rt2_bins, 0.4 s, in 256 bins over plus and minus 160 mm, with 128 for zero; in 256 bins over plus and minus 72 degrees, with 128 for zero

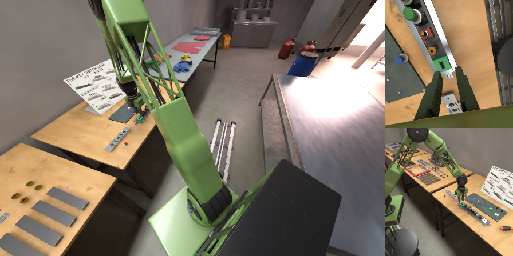R 767 -50 67, 0 0 -100, -92 -39 0, 26. Base. Camera -1 141 676, 50 -46 -74, -68 -74 0

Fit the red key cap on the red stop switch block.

0 81 190 119 128 128 145 192 128 128 128
